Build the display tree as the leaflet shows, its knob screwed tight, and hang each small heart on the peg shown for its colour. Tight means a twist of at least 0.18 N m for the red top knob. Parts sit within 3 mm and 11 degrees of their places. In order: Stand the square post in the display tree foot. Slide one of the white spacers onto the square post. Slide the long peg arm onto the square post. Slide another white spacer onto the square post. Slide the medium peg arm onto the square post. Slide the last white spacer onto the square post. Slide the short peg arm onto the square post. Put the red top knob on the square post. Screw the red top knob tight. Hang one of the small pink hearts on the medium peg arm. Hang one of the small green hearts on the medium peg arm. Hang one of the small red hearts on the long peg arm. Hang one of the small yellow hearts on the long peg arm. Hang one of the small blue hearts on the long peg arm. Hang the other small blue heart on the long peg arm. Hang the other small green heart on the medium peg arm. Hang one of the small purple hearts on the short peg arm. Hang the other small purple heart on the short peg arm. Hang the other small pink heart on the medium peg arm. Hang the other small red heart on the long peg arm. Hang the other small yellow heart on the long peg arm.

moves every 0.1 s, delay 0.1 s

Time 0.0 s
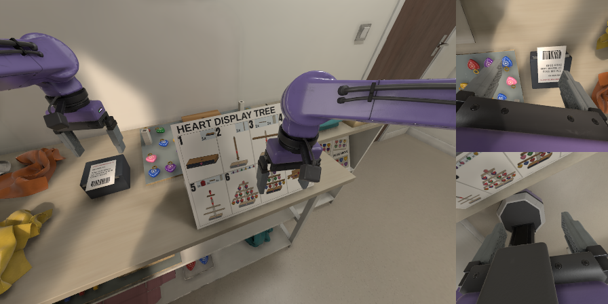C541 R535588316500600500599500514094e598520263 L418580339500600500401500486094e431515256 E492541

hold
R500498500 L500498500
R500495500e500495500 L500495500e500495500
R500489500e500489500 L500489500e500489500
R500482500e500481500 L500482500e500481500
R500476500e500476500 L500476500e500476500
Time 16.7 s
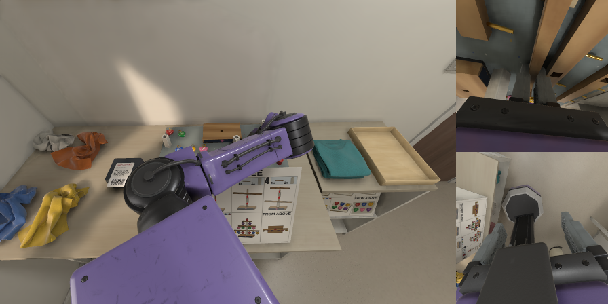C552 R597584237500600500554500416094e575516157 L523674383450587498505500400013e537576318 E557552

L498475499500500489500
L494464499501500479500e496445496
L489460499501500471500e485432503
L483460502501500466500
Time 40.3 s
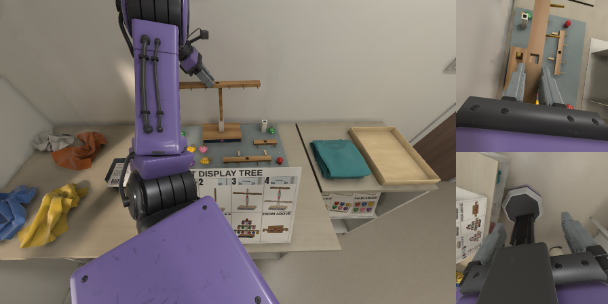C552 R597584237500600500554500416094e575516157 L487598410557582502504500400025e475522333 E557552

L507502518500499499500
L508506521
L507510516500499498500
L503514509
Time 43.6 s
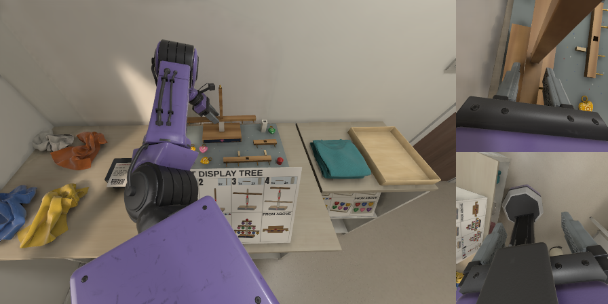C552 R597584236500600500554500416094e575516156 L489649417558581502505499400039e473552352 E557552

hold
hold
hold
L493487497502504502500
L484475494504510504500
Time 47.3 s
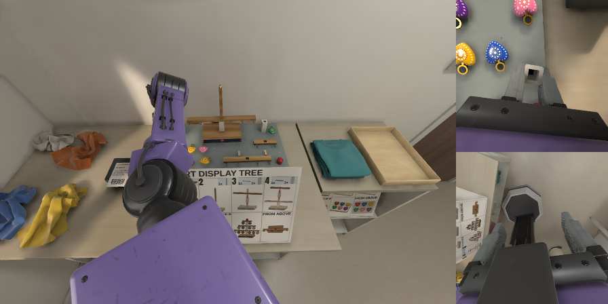C552 R597584237500600500554500416094e575516157 L426665397491591459402500520025e463572355 E557552

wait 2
L502488500501503499500
L506475500501507499500
L518460502503514498500
L530451503503520498500e540449493
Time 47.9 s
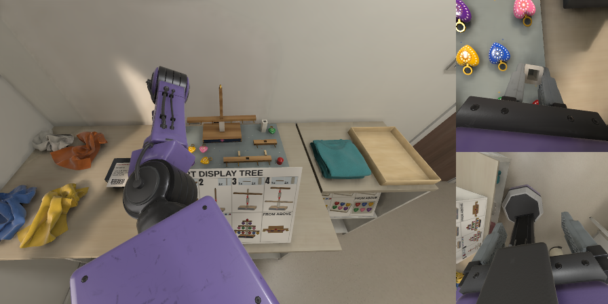C552 R597584236500600500554500416094e575516156 L428659397490591461404501526025e467565355 E557552

L542446504504523498500
L548445504503524498500
L552447505502523499500
L553450506501523499500
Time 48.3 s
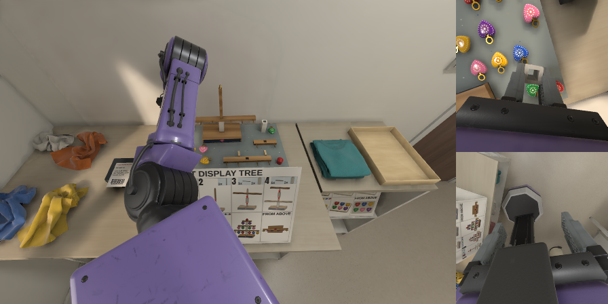C552 R597584237500600500554500416094e574516157 L443641399482593469414501551025e481547350 E557552

L554451506501523500500
L556452506501523500500
L557452507501522500500
L557452507500522500500e528478475
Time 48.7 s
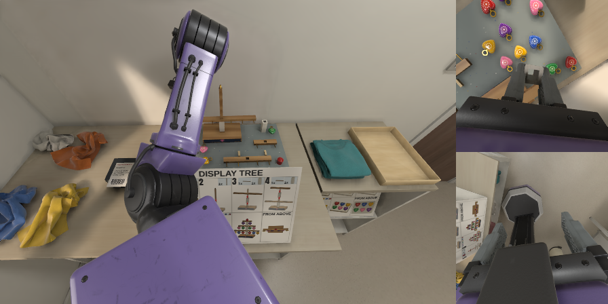C552 R597584237500600500554500416094e575516157 L461625401475594477430499572025e492535341 E557552

L556452508500522501500
L556453509500522501500
L556453510499523502500
L556453511499524502500
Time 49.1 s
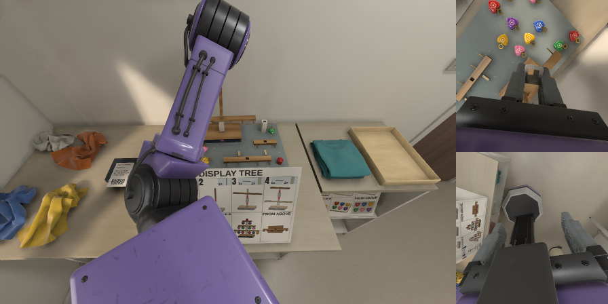C552 R597584237500600500554500416094e575516157 L480609404469594484451499587025e500530334 E557552

L554454512499525503500
L551456514499526503500
L540462517498527504500
L528469520498526505500
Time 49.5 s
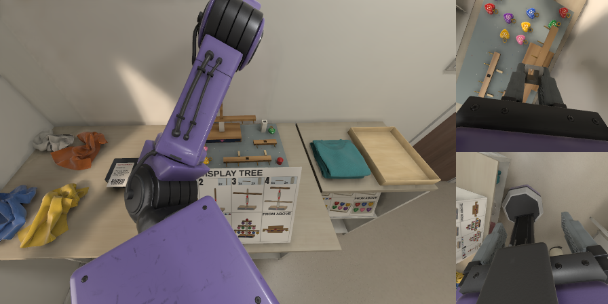C552 R597584237500600500554500416094e575516157 L497594409462592493479499598025e504529331 E557552

L515481516498518504500
hold
hold
L500500500500501500500
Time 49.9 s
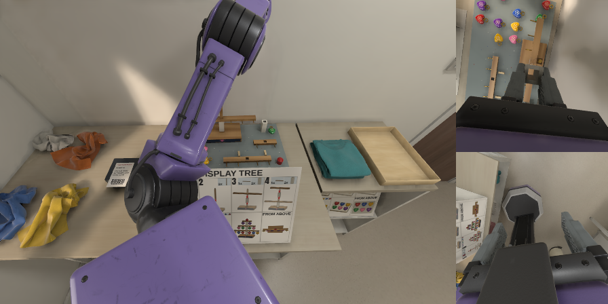C552 R597584236500600500554500416094e575516156 L501589413458591498495500600025e505532332 E557552

hold
hold
hold
L491500506
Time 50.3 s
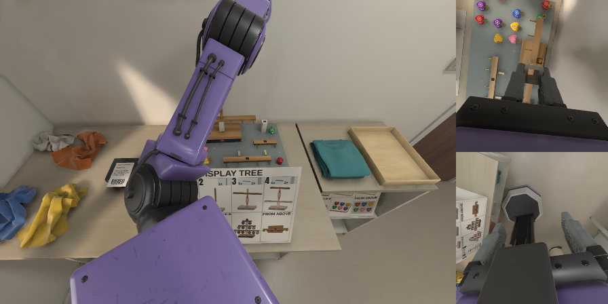C552 R597584237500600500554500416094e575516157 L501589413458591498496500600025e505532332 E557552

L483500512
L480503514
L484508511
L491513506
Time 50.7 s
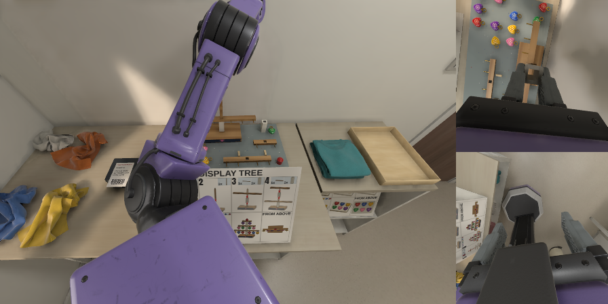C552 R597584237500600500554500416094e575516156 L496590416458591498496500600025e503533335 E557552

L496515502
L499516500
L500516500e506505501
L500512500
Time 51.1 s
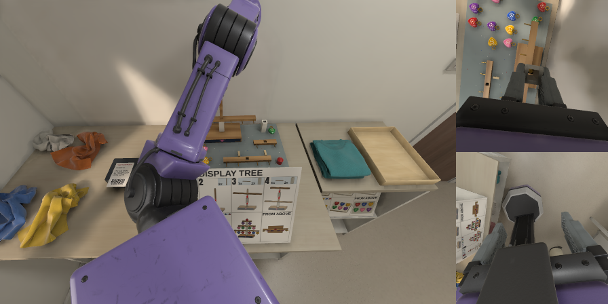C552 R597584237500600500554500416094e575516157 L495596417458591498496500600025e503535336 E557552

hold
hold
hold
hold
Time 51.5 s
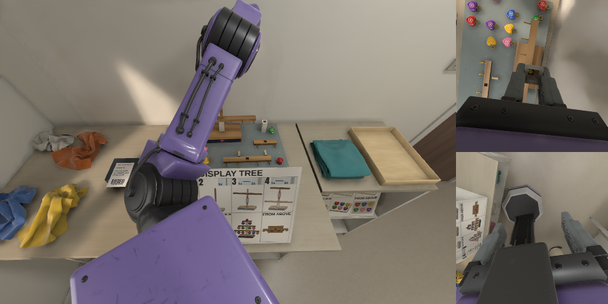C552 R597584237500600500554500416094e575516156 L495598417458591498496500600025e504535336 E557552

hold
L500516500
L500534500500499500500
L500554500
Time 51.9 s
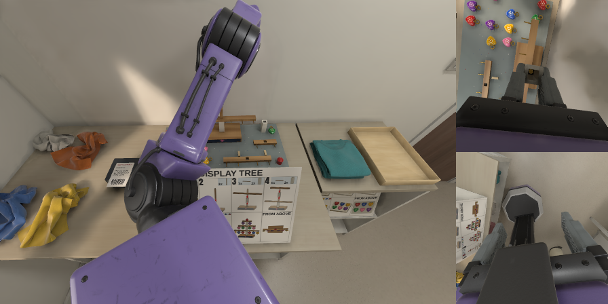C552 R597584237500600500554500416094e575516157 L495601417458591498496500600025e505537337 E557552

L500563501
L500565501
L500561500
L500551499
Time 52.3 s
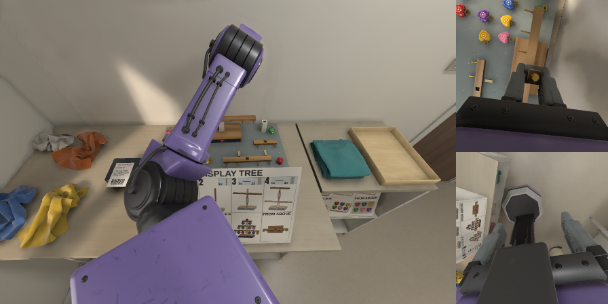C552 R597584236500600500554500416094e575516156 L495623417457590497495500600025e507545340 E557552

L500541499
L500531500
L500523500
L500514500
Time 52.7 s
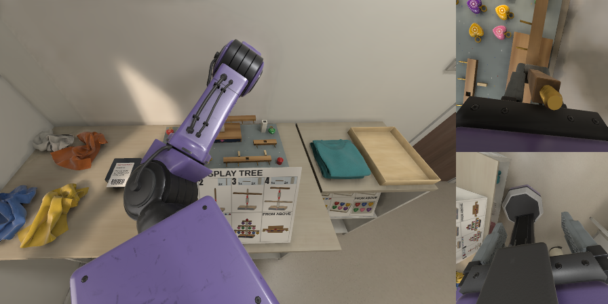C552 R597584237500600500554500416094e575516157 L495635417457590498495500600025e508551343 E557552

hold
hold
hold
hold
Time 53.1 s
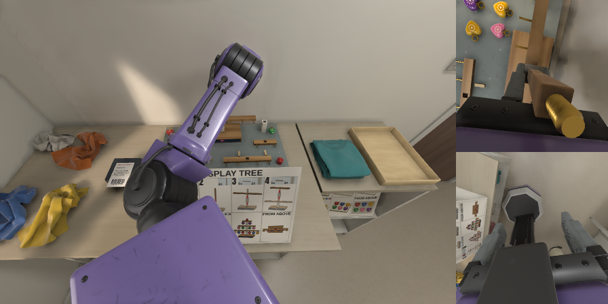C552 R597584237500600500554500416094e575516157 L495636417458591498495500600025e508551343 E557552

hold
L500500500500500500515
L500500500500500500514
hold
hold
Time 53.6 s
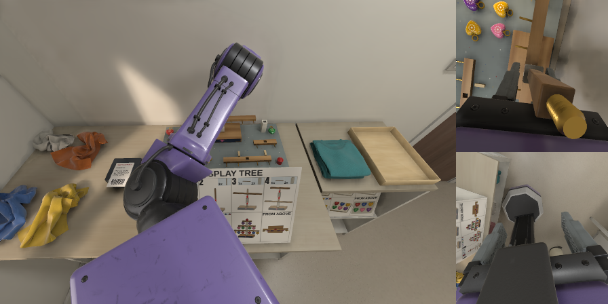C552 R597584237500600500554500416094e575516157 L495636417458591498495500600039e508551343 E557552

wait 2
L515492501
L531486500
L548483491500500503500e520505489
L554487479500501507500e529506484
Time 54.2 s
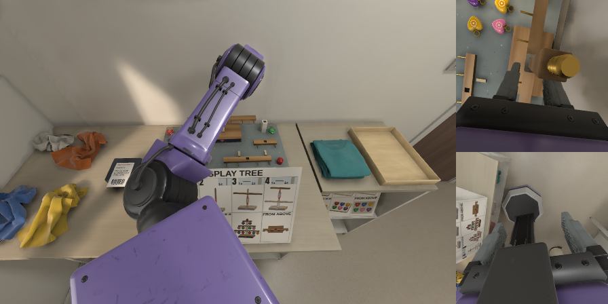C552 R597584236500600500554500416094e575516156 L503633417457590498495500600039e511552341 E557552

L552500466499501510500e536508476
L548512457499501510500
L541525450499500510500
L537531448499500510500
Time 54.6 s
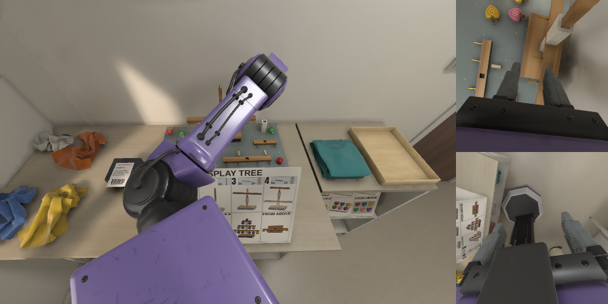C552 R597584237500600500554500416094e574516157 L519635404447585498496500600039e522554333 E557552

L533535448499500510500
L531537448499500510500
L529540449499500510500
L527542452499500510500
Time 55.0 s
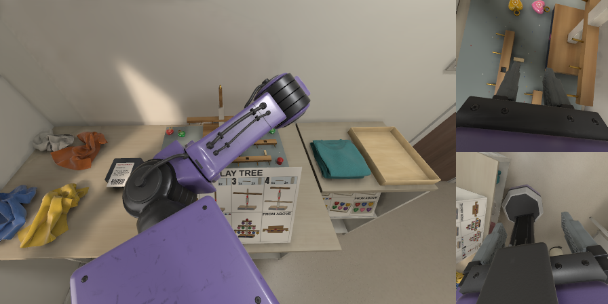C552 R597584237500600500554500416094e575516157 L530647387438578498496500600039e532561324 E557552

L521541460499500509500
L516537469500500508500
L508525481500500505500
L504513491500500503500
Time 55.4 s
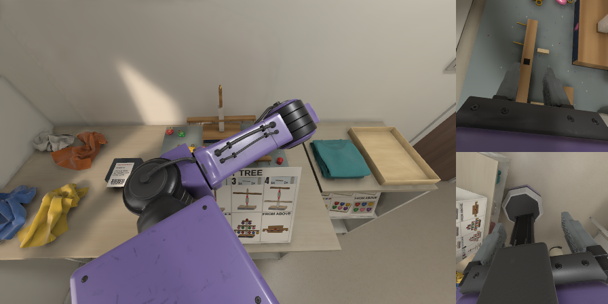C552 R597584237500600500554500416094e575516157 L536660375430571498496500600039e536572320 E557552

hold
hold
hold
L495511500500500500503
L491521500
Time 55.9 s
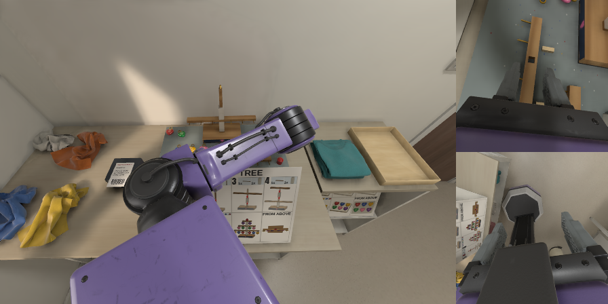C552 R597584237500600500554500416094e575516157 L536661375429571497496500600039e536573320 E557552

L487528499
L488526500
L490522500
L492518499500500499500
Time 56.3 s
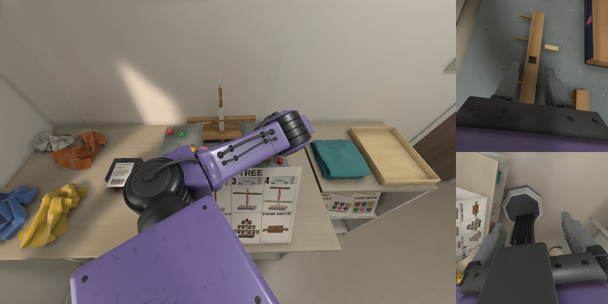C552 R597584237500600500554500416094e575516156 L533669374429570497496500600042e536578321 E557552

hold
L498505499
hold
hold
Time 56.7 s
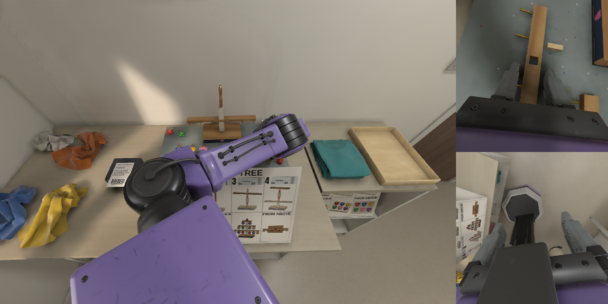C552 R597584237500600500554500416094e575516157 L531673374430571497496500600042e535580322 E557552

L500500500500500500460
L500500500500500500460
L500500500500500500469
hold
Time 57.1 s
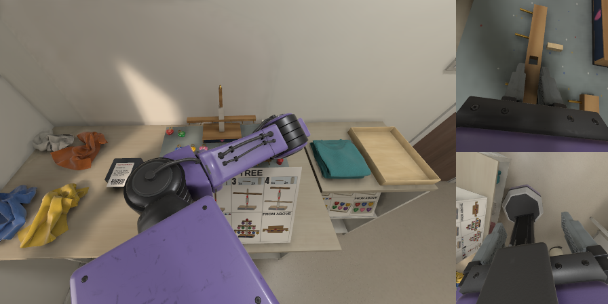C552 R597584237500600500554500416094e575516157 L531673374430571497496500600025e535580322 E557552

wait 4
L499487501e504491495
L498473502
L494454507
L489442512
L483434518
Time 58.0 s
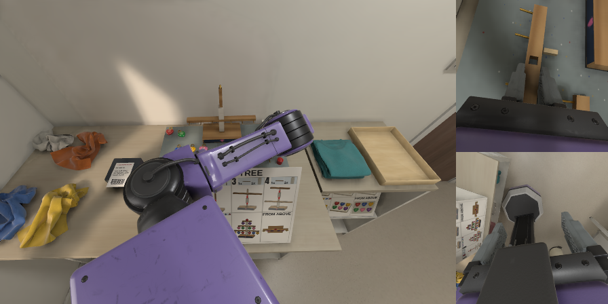C552 R597584237500600500554500416094e575516157 L530663375430571498496500600025e537570319 E557552

L480431521
L478431524
L477432526
L476433527e485466504
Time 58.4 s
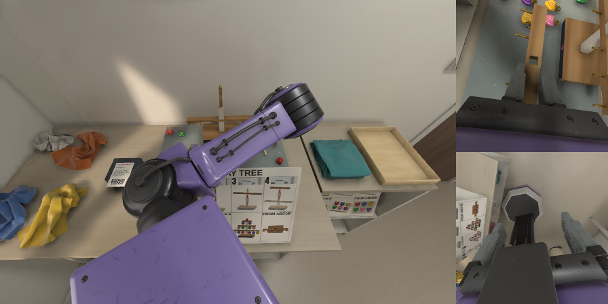C552 R597584237500600500554500416094e575516157 L524641383430572498496500600025e533554320 E557552

L475434528e484471506
L474435529e483475508
L474437531
L474439533
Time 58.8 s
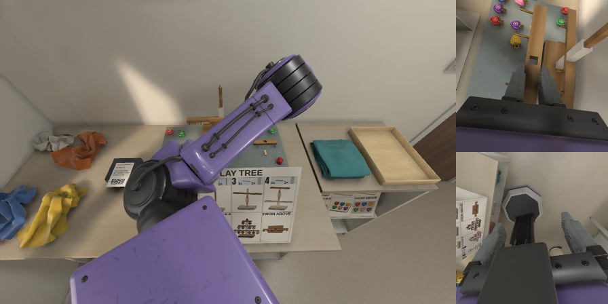C552 R597584237500600500554500416094e575516157 L516619392430571497496500600025e527545322 E557552

L475443535
L477454534
L480467532
L487482522
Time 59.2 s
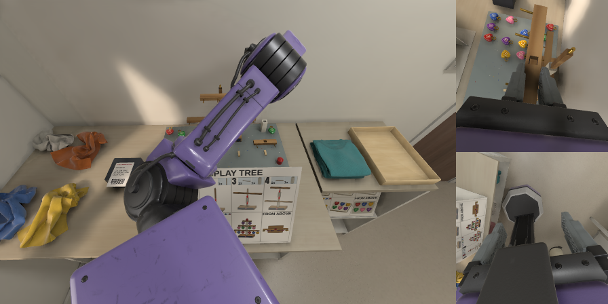C552 R597584237500600500554500416094e575516157 L508600403430571497496500600025e520542329 E557552

hold
L499497503
hold
hold
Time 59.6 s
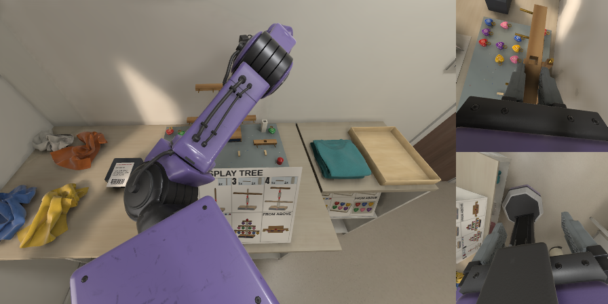C552 R597584236500600500554500416094e575516156 L505597408430571497496500600025e518542331 E557552

hold
L494500511
L489500521499499500500
L486500527
